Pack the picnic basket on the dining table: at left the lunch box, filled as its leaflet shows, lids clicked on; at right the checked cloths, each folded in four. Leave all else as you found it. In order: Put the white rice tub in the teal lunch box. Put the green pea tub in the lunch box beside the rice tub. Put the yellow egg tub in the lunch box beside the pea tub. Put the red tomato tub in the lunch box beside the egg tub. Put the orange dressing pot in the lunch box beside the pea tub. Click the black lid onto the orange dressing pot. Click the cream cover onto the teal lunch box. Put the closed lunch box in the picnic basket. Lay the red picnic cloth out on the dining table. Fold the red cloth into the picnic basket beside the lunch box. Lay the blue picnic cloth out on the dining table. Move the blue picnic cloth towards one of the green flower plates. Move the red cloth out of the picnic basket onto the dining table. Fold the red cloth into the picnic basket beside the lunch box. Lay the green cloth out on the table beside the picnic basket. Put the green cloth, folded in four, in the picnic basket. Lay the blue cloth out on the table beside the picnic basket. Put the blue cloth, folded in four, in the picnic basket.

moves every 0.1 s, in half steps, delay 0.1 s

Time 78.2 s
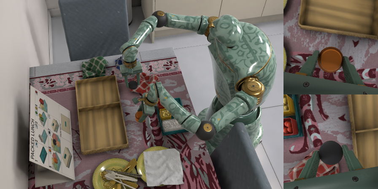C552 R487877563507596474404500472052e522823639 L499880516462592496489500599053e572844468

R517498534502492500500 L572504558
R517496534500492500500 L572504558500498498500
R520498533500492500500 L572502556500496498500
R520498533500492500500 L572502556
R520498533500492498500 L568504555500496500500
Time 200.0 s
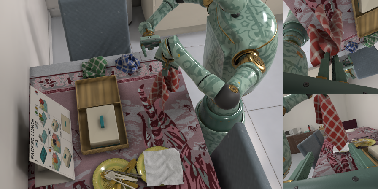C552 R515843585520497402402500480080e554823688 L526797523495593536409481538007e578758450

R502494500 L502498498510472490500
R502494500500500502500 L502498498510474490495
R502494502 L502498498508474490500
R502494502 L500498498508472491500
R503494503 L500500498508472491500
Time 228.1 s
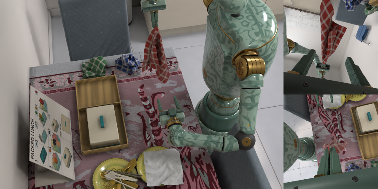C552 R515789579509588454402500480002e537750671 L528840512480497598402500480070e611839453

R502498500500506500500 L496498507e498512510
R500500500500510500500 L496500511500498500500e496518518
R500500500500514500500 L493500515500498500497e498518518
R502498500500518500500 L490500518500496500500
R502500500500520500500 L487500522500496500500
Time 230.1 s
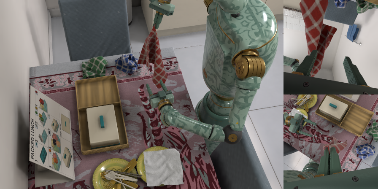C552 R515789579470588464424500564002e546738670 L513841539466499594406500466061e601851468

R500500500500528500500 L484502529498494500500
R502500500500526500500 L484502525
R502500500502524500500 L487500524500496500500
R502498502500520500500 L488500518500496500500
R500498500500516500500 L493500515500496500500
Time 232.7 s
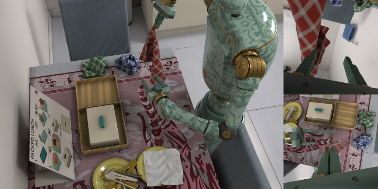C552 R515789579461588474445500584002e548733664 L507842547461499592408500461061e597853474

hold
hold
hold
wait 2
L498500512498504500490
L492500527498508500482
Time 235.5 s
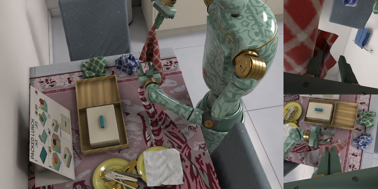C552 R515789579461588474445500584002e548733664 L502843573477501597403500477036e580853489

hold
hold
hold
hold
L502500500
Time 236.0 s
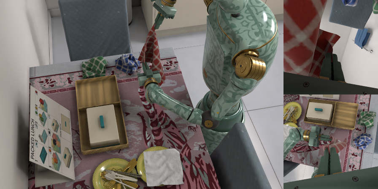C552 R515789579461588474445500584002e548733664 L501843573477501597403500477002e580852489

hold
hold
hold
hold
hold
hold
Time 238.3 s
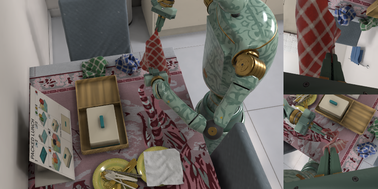C552 R518796579474588461417500556002e544743673 L511837556480539590402499478002e578834462

R512522502500470500500e493524515 L531482460469502491500
R511524504500470500500e491526514 L531480460471502492500
R511524504500470500500e491524512 L533478462471504494500e489416455
R511526504500472500500e492522510 L534476466471504494500e487368444
R512526502500474500500 L536478467471502492500e491336447
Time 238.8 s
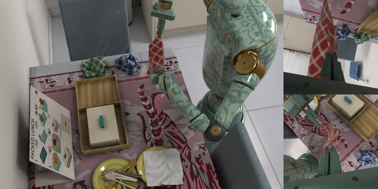C552 R521803580485588456405500531002e542749676 L519833545484563576402499480002e575812450

R512528502498474500500 L534476464473500492500e500330463
R511528504498474500500 L536476465473500492500e506342483
R511528504500474500500 L536474465471500492500e511352498
R512530502500474500500e494510501 L536474465471502492500e516360512
R512532502500472500500e489520502 L538474463469502493500e520370521
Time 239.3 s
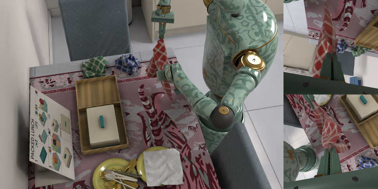C552 R524811581497588453400500507002e540754677 L528827535488582557402500480002e578771445

R511528504500474500500 L536476467471502494500e521392525
R509524504500478500500 L531478472475500495500e519416526
R507520504500482500500 L525482477479500493500e515432526
R508516502500486500500 L521484480483502494500e513444523
R506512501500488500500 L515488485486502497500e510460519
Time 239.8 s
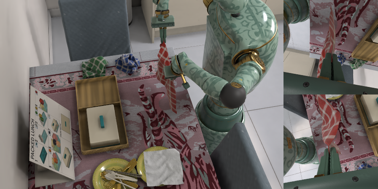C552 R526818582507588453401500486002e537759678 L536821527492593537402500479002e584750451

R506510501500490500500 L512492490490500498500e507474514
L508494493494500499500
hold
hold
hold
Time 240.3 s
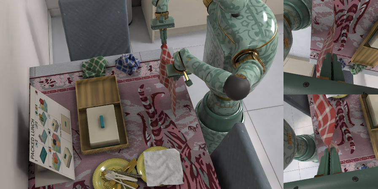C552 R527819582509588454402500481002e537759677 L538820525493595531402500480002e585746453

hold
hold
hold
hold
hold
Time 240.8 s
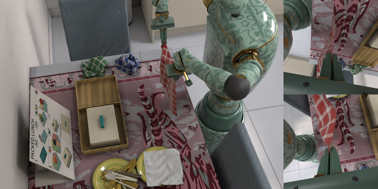C552 R527819582509588454402500481002e537759677 L538820525493595531402500480002e585746453

hold
hold
hold
hold
hold
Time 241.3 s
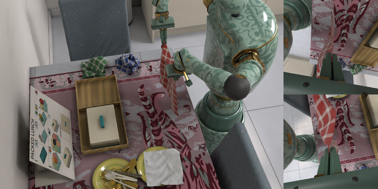C552 R527819582509588454402500481002e537759677 L538820525493595531402500480002e585747453

hold
hold
hold
hold
hold
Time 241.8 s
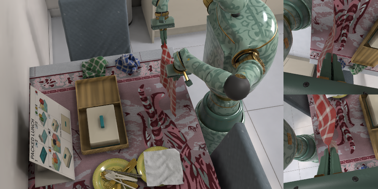C552 R527819582509588454402500481002e537759677 L538820525493595531402500480002e585747453

hold
hold
hold
hold
hold
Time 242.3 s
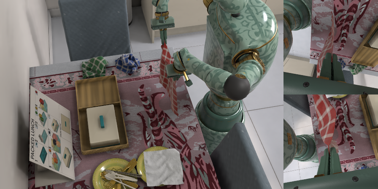C552 R527819582509588454402500481002e537759677 L538820525493595531402500480002e585747453

hold
hold
hold
hold
hold
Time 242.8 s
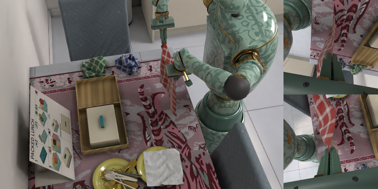C552 R527819582509588454402500481002e537759677 L538820525493595531402500480002e585747453

hold
R500500502 L502500498
R499500504
R501500506 L501500496498502500500
R501500506 L501498496
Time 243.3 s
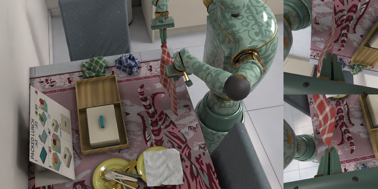C552 R527819582509588454402500481002e537760678 L538820524493595531402500480002e585747452

L503498497
R499498504 L503500495
R501498504 L503500495
R501500506 L501500496
R499500506 L501498496
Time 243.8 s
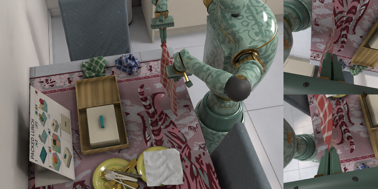C552 R527819584509588454402500481002e538760679 L539820523494595530402500480002e586747452

R499500504 L503498497
R501498504 L503500495
R501498504
R499500504 L501500496
R499500504 L501498496
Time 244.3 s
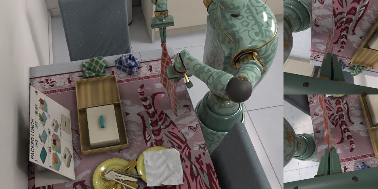C552 R526819585509588454402500481002e538761680 L539820522494595530402500481002e587748451

R499500506 L501498494
R501498506
L503500497
R500500498 L502500500
R500500498
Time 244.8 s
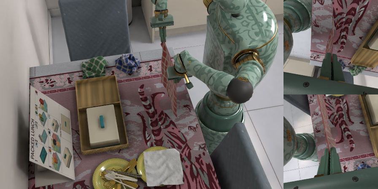C552 R526820586509588454402500481002e539761681 L539820521494595530402500481002e587748450

hold
L500498500
hold
hold
hold
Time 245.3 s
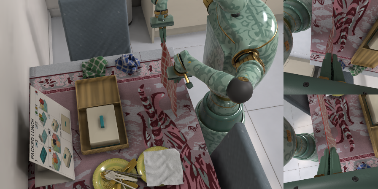C552 R526820586509588454402500481002e539761681 L539820521494595530402500481002e587748450

hold
hold
hold
hold
R506502501 L506502501
R512506502 L512506502
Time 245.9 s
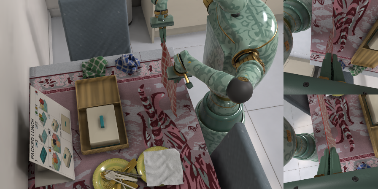C552 R526820586509588454402500481002e539761681 L539820521494595530402500481002e587748450

R518510504 L518510504
R522514505502498500500 L522514505
R523520505 L523520505e503494503
R523524505 L522522505e502486509
R518528504 L517526506e496490507
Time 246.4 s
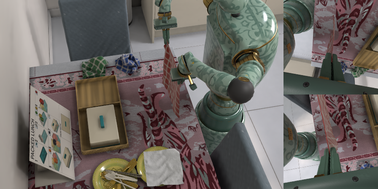C552 R532824586509589455402500480002e539762682 L544825522494595530402500480002e588747451

R510530502 L509530504e491498506
R496532499 L498532500500500498500e483504505
R486534497 L489534496
R477536495 L477536493
R471536494 L471536492
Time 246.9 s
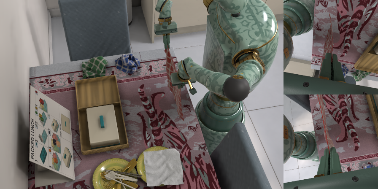C552 R530834586510589455402500480002e536766680 L543834522495595530402501481002e583749452

R465536493 L467536493
R463536492 L463536492
R461536492 L461536492
R461536492 L461536490
R459536491 L459538489
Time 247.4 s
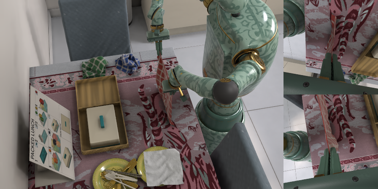C552 R520844584510589455402501480002e531771675 L533844520495595530402501481002e574755454

R459536491 L457538491
R457538491 L457538491
R455540490 L455538489
R455540490 L455540489
R455540490e481520472 L455542489
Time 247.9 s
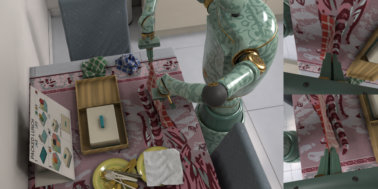C552 R508855582510589455402501480002e526777669 L521855518495595530402501481002e566764456

R453540490 L455542489
R453540490 L455540489
R453540490 L455538490
R455538490 L455540490
R457538493498502502500 L455540489
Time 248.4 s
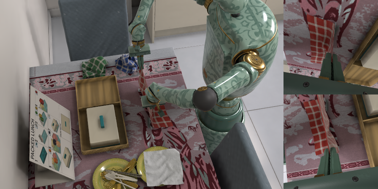C552 R495866579510589455402501479002e521785661 L508866515495595531402501481002e559774460

R457538491 L457538489
R457536491 L457536489
R459536491 L457536489
R459536491 L459536491
R458534493 L459536489e486548519
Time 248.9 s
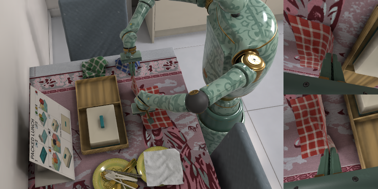C552 R484876577510588454402500480002e518794653 L497877513495595531402501481002e553786465

R462530494 L463530490e488546518
R469526493 L471526492e490534518
R478518495 L479518493498500502500e490522516
R486510499 L484512497
R494506501
